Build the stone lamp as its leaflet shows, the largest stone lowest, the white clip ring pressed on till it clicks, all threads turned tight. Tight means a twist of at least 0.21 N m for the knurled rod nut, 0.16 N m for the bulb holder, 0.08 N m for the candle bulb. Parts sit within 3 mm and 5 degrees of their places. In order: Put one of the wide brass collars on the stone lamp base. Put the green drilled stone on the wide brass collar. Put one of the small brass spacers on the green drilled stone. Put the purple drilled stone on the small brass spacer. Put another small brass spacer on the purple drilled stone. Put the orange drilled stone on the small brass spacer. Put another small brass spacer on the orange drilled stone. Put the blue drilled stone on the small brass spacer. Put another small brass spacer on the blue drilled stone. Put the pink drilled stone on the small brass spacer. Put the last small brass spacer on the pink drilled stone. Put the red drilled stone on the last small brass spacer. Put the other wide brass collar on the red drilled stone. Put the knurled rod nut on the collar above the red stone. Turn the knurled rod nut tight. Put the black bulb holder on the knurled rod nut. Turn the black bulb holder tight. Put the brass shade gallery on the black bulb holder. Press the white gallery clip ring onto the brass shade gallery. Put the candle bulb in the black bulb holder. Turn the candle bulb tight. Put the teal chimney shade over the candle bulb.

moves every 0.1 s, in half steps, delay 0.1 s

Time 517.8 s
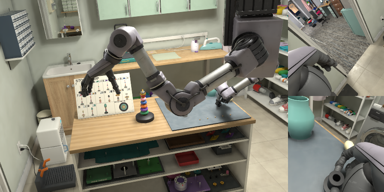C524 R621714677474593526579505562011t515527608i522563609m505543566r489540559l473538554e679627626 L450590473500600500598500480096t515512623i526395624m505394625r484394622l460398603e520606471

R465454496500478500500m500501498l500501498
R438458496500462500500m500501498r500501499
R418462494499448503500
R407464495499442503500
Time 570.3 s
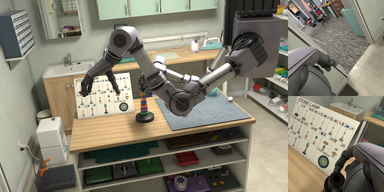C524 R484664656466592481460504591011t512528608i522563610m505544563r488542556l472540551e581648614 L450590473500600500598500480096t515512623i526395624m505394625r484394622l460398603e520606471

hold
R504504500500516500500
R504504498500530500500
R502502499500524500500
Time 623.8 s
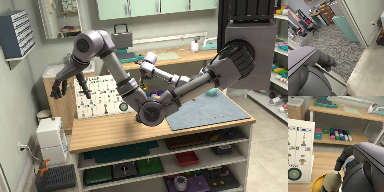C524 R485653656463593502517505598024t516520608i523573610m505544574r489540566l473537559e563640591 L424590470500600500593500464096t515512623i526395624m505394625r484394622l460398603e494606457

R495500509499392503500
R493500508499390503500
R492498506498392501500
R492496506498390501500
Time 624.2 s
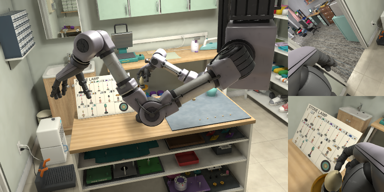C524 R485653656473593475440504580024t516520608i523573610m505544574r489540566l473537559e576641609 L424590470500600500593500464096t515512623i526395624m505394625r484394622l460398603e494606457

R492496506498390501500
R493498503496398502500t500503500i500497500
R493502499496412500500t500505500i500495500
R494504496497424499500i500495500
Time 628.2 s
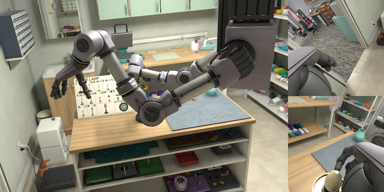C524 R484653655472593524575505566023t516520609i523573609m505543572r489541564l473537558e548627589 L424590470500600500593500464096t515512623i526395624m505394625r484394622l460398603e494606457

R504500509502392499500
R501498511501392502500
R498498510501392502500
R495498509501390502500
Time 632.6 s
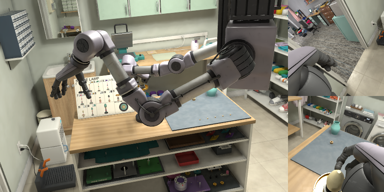C524 R484654656486593535596505527025t515518608i523574610m505543569r489540562l473538556e537609594 L424590470500600500593500464096t515512623i526395624m505394625r484394622l460398603e494606457

R508496498500438500500m500501503
R505496502500420500500
R505500506501400502500
R507500510503390501500
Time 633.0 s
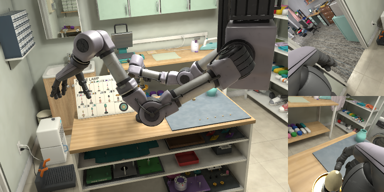C524 R484654655471593523573505568024t516520608i523573610m505544574r489540566l473538559e549628589 L424590470500600500593500464096t515512623i526395624m505394625r484394622l460398603e494606457

R505500511503386501500
R501500511501386502500
R498498510500386500500
R493498510500386500500
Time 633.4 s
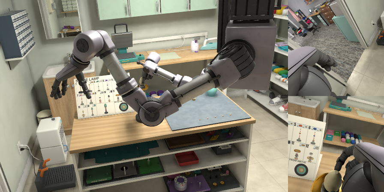C524 R485654656463593496500505600024t516520608i523573610m505544574r489540566l473538559e567642594 L424590470500600500593500464096t515512623i526395624m505394625r484394622l460398603e494606457

R493498508498388501500
R493498508496386502500
R492498506496388502500
R492498506496386502500
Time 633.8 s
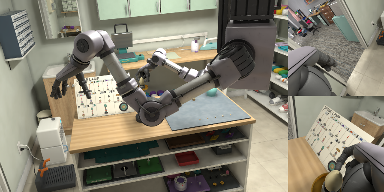C524 R484654656479593470426505567024t516520608i523573610m505544574r489540566l473538559e577638613 L424590470500600500593500464096t515512623i526395624m505394625r484394622l460398603e494606457

R491498504498390501500
R492496502496416502500
R494498496496438502500
R497502495500454500500
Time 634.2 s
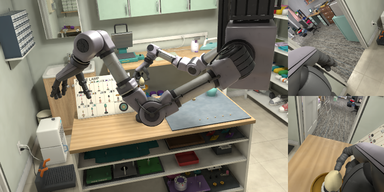C524 R483654657505593463400505498024t516520608i523573610m505544574r489540566l473538559e566621626 L424590470500600500593500464096t515512623i526395624m505394625r484394622l460398603e494606457

R498504496500458500500
R498504496500460500500
R500502496500470500500t500504500i500496500
Rt500505500i500495500
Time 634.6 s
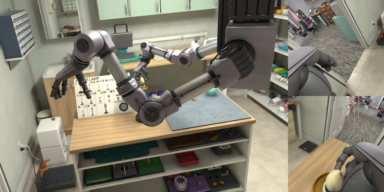C524 R484655656517592466406504466024t516520608i523573610m505544574r489540566l473538559e554606627 L424590470500600500593500464096t515512623i526395624m505394625r484394622l460398603e494606457

R502500499502496499500i500495500
Ri500495500
Rt500497500i500499500
Rt501505498i500492496m500500499r500500499l500500499
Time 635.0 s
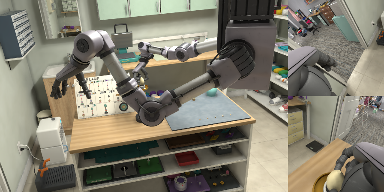C524 R484654656519593467409504459017t516524608i523568610m505544574r489540566l473538559e551600627 L424590470500600500593500464096t515512623i526395624m505394625r484394622l460398603e494606457

Rt501512496i499487493m500500497r500500497l500500497
Rt501511497i499489495
R501502502500510500500t501511497i499489495m500500497r500500497
R501502502500526500500t501509498i499491496m500500497r500500497l500500498
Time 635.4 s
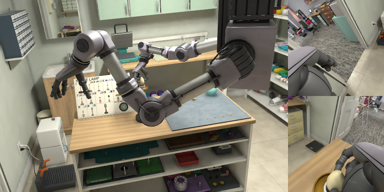C524 R484654656518593467408505462015t515525608i523566609m505544571r489540563l473538556e552603627 L424590470500600500593500464096t515512623i526395624m505394625r484394622l460398603e494606457

R503502501500542500500t501507498i499492497m500500497l500500498
R504502503500560500500t501510497i499490496m500500497r500500497l500500498
R505502502500574500500t502512496i499488494m500500497r500501497l500501498
R504502500499584503500t502514495i499486493m500500497l500501498
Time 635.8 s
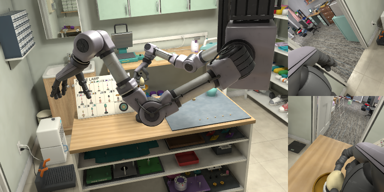C524 R484654656507593463400505494015t515525608i523566609m505544568r489540560l473538554e563618626 L424590470500600500593500464096t515512623i526395624m505394625r484394622l460398603e494606457

R504502500499590503500t503516494i499484491m500500497r500501498l500501498
R504502498499578503500t503517494i499483491m500500497r500501498l500501498
R504500498498560501500t503518493i499481490m500501498
R502500499500536500500t503520492i499480489m500501498r500501499
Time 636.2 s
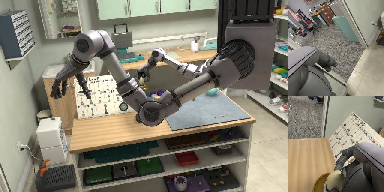C524 R484654656483592466416505554015t515525608i523566609m505544564r488542557l472540552e577636617 L424590470500600500593500464096t515512623i526395624m505394625r484394622l460398603e494606457

hold
Rt503519493i498481490r500501499l500501499
Rt503514495i499485493r500501499
R500500500500504500500t502509498i499489496m500501499r500501499l500501499
R502502499500526500500i499490496
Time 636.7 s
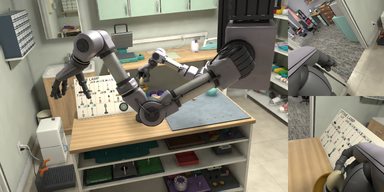C524 R484654656481593467419504558015t514525608i523566609m505545562r488543556l472541551e577637616 L424590470500600500593500464096t515512623i526395624m505394625r484394622l460398603e494606457

R504502498500552500500
R504502498500546500500t502510497i499489495m500499501
R502502499500522500500t503512496i499487494
Rt504514495i499485493
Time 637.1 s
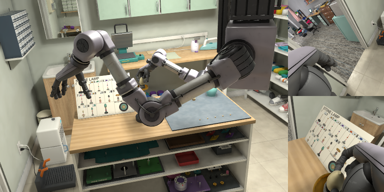C524 R484654656473593473437505577016t514525608i523566610m505546562r488543555l472541550e576640610 L424590470500600500593500464096t515512623i526395624m505394625r484394622l460398603e494606457

Rt504516494i499483491
R500502500500502500500t504519492i498481489
R502502499500526500500t504520492i498480489
R503502496500554500500
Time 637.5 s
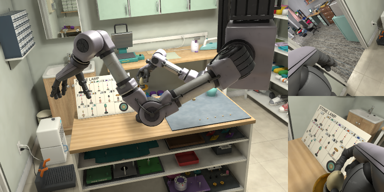C524 R484654656473593474439504579015t514525608i523566610m505545563r488543555l472541550e576641609 L424590470500600500593500464096t515512623i526395624m505394625r484394622l460398603e494606457

R503502496500546500500
R502502499500522500500
hold
R502502499502502499500
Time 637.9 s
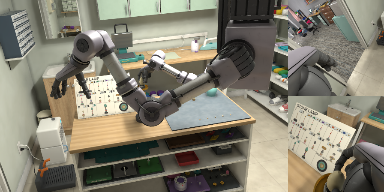C524 R484654656466592482462505592015t513526608i523566610m505545563r488543555l472541550e573642602 L424590470500600500593500464096t515512623i526395624m505394625r484394622l460398603e494606457

hold
hold
R502502499500532500500
R504502498500558500500
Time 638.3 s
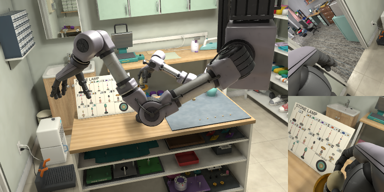C524 R484654656467593482462504593015t513526608i523566610m505545563r488543555l472541550e573642601 L424590470500600500593500464096t515512623i526395624m505394625r484394622l460398603e494606457

R503502496500546500500t507520492i499479488
hold
hold
hold
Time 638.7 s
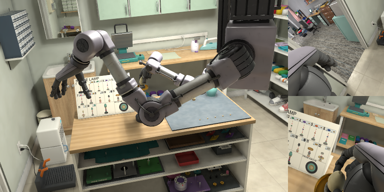C524 R484654656463592492488504599014t510526607i523566611m505545563r488543555l472541550e568642595 L424590470500600500593500464096t515512623i526395624m505394625r484394622l460398603e494606457

R503502501500496500500
R503502501500492500500t508515495i499483490
R503502501500494500500t502505498i499494497
Rt499500500i500500501
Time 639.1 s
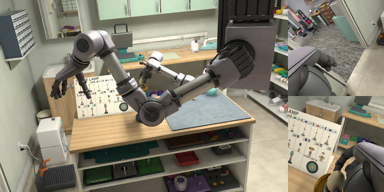C524 R484654656463593490485504599014t511526608i523566611m505545563r488543555l472541550e569642596 L424590470500600500593500464096t515512623i526395624m505394625r484394622l460398603e494606457

Rt499499500i500501500
Ri500501500
Rt500498500i500501499
Rt500496500i500502500
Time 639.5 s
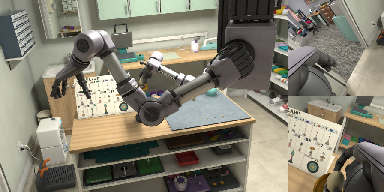C524 R484654656463593490484504599016t510525608i523568611m505545563r488543555l472541550e569642596 L424590470500600500593500464096t515512623i526395624m505394625r484394622l460398603e494606457

Rt502493500i501507499m500499503r500499503l500499503
Rt504494501i501507499m500499507r500497506l501497505
Rt504498501i501503499m500498507r500498507l501498506
R503498501m500499507r500498506l500498506
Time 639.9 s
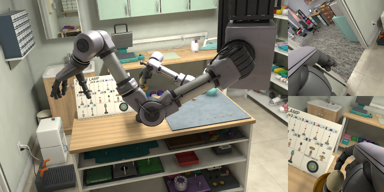C524 R484654656463593490484504599026t513518608i523575610m505543567r488541559l473539554e569642596 L424590470500600500593500464096t515512623i526395624m505394625r484394622l460398603e494606457

R518492505500506500500m500500505r500500505
R538486511500512500500t501499500i500501500
R560488520500510496500t501495501i501505501m500501502r500500502l500500501
R574494531502504490500t501492505i501508505l500500501
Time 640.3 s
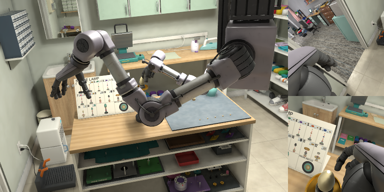C524 R490652658463593492489504599025t515519609i523574610m505543573r489540565l473538559e571643597 L424590470500600500593500464096t515512623i526395624m505394625r484394622l460398603e494606457

R587506545504500485500t500489510i501510510
R598516554504498480500t500490513i501510513
R604522557505498478500i500506509
R607522558505500478500
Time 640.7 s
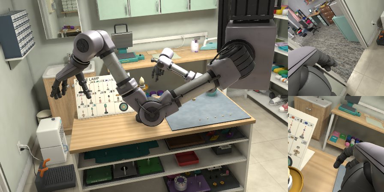C524 R509654667474596495490503599044t515506621i524588623m505544574r489540566l473538559e585645607 L424590470500600500593500464096t515512623i526395624m505394625r484394622l460398603e494606457

R607524558504500476500
R604524557504500476500t500499500
R601522556505500478500
R604522557507498477500
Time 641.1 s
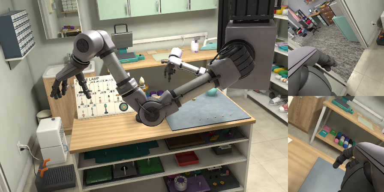C524 R532660680491600498490501600046t515505623i524588625m505544574r489540566l473538559e606642620 L424590470500600500593500464096t515512623i526395624m505394625r484394622l460398603e494606457

R602524558507498477500
R607524558505500478500
R605524559505500478500
R605524559505500478500
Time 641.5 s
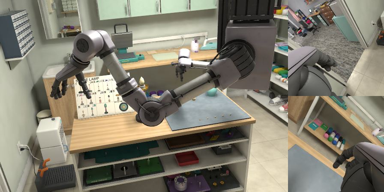C524 R556665693507600503489498599047t515504623i524588625m505544574r489540566l473538559e628631632 L424590470500600500593500464096t515512623i526395624m505394625r484394622l460398603e494606457

R603524555505500478500
R607522558507500477500
R605524559507500477500
R601524556505500478500
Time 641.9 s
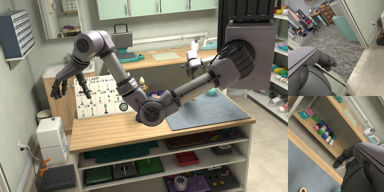C524 R579670705524597507488495599047t515504623i524588625m505544574r489540566l473538559e643611642 L424590470500600500593500464096t515512623i526395624m505394625r484394622l460398603e494606457

R604524557505500478500
R605524559505498478500
R607526558505498478500
R603524555505500478500
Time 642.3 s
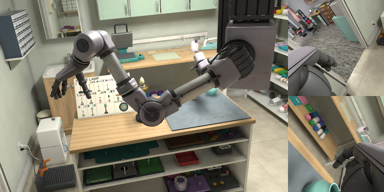C524 R602675718540591511487494599047t515504623i524588625m505544574r489540566l473538559e648596647 L424590470500600500593500464096t515512623i526395624m505394625r484394622l460398603e494606457

R594522551506500480500
R579520542506500484500
R563516535505500487500
R545514525504500489500
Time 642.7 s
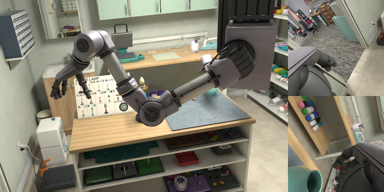C524 R621679728552584514486493599047t515504623i524588625m505544574r489540566l473538559e650601644 L424590470500600500593500464096t515512623i526395624m505394625r484394622l460398603e494606457

R524508513
R508504503
hold
hold
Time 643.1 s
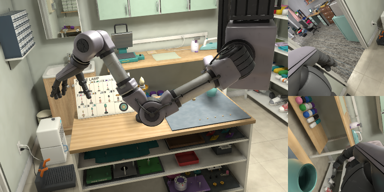C524 R626681731555582515486492599047t515504623i524588625m505544574r489540566l473538559e649605642 L424590470500600500593500464096t515512623i526395624m505394625r484394622l460398603e494606457

hold
hold
hold
R498498501
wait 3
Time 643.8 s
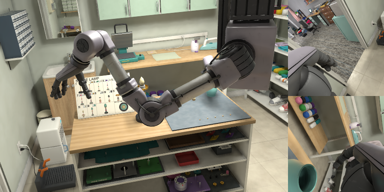C524 R626680731555582515486492599047t515504623i524588625m505544574r489540566l473538559e649605642 L424590470500600500593500464096t515512623i526395624m505394625r484394622l460398603e494606457

R490514498501500497500
R483528497
R480542494
R486544498
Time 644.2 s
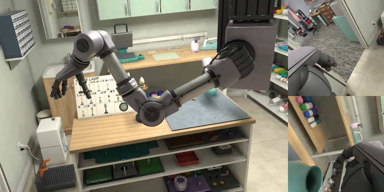C524 R623684730556582515486492599047t515504623i524588625m505544574r489540566l473538559e647612639 L424590470500600500593500464096t515512623i526395624m505394625r484394622l460398603e494606457

R495544498500498500500
R504538498t500502498i500499498
R504526500t500505493i500495493
R501520502
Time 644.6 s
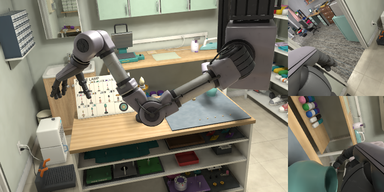C524 R623693730556582515485492599045t515505622i524587624m505544574r489540566l473538559e641623635 L424590470500600500593500464096t515512623i526395624m505394625r484394622l460398603e494606457

R500512500t500505493i500496493
R500508500t500505493i500496493
Rt500505493i500496493
R500502500t500505494i500496494
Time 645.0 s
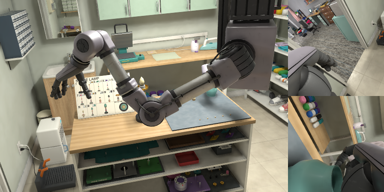C524 R623695730555582515485492599035t515512613i524580614m505544574r489540566l473538559e638625633 L424590470500600500593500464096t515512623i526395624m505394625r484394622l460398603e494606457

Rt500501501i500499501
Rt500504502i500495501m500500499r500500499l500500499
Rt500507502i499491501m500500497r500500497l500500497
Rt500510499i499490498
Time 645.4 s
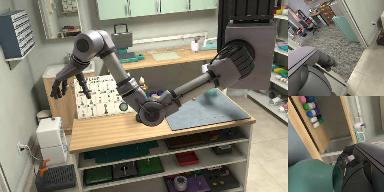C524 R623695730555582515485492598033t515513612i524579613m505544574r489540565l473538559e638625633 L424590470500600500593500464096t515512623i526395624m505394625r484394622l460398603e494606457

R501488502t501510498m500500497r500500497
R501466502m500500497r500500497l500500498
R487446495m500500497l500500498
R459434479500498500500m500500497r500500497l500500498
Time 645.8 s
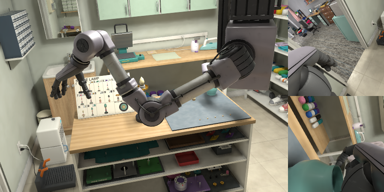C524 R623691730555582516485492598032t515514612i524578613m505544569r489540561l473538556e641623635 L424590470500600500593500464096t515512623i526395624m505394625r484394622l460398603e494606457

R432436463500496500500m500500497r500501497l500500498
R412436453499494498500
R400438447499494498500m500500497r500501498l500501498
R397438445498496501500
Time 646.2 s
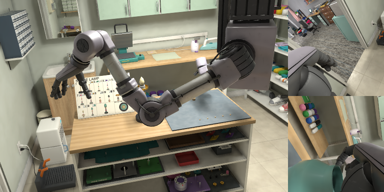C524 R607677722555581518481491598032t515514612i524578613m505544566r488541558l473538554e646614639 L424590470500600500593500464096t515512623i526395624m505394625r484394622l460398603e494606457

R399438444498496501500m500500497r500501498l500501498
R396436443500494500500
R394436444500494500500
R394436444497494499500t501509499m500501499r500501499l500501499
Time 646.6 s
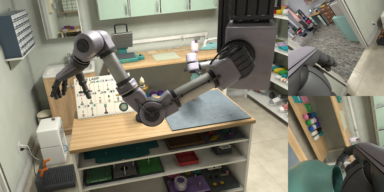C524 R586664710554582521477491597032t515514611i524578613m505544563r488542556l473539552e639620638 L424590470500600500593500464096t515512623i526395624m505394625r484394622l460398603e494606457

R398438446499494498500
R397438445500494500500
R396438443500494500500
R398438446500494500500
